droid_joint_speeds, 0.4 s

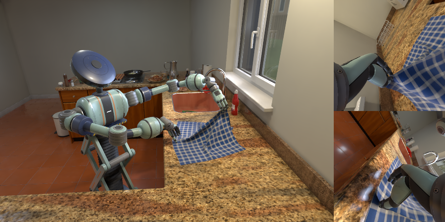R joints 85 -15 -95 72 -77 42 120, 403 331 21, 29 31 -91, -65 76 5, 63, tips 19 5 124, 21 84 125, 4 84 125, -12 84 122. L joints 113 71 -99 68 108 -60 -57, 622 561 219, 34 26 -90, -72 69 -7, 0, tips 17 -46 122, 21 -59 126, 5 -55 125, -13 -51 122. Torso joints 387. Camera 1242 -621 771, -64 66 -39, 73 68 -3

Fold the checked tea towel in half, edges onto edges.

[-0.05, 0.00, -0.01, -0.04, 0.00, -0.02, -0.06, 0.38, -0.010, 0.013, 0.000, 0.000, 0.000, 0.000, 0.000, 0.000, 0.000, 0.000, 0.000, 0.000, -0.01, -0.01, 0.00, -0.02, 0.01, 0.00, -0.01, 1.00, 0.000, 0.000, 0.000, 0.000, 0.000, 0.000, 0.000, 0.000, 0.000, 0.000, 0.000, 0.000, 0.000]
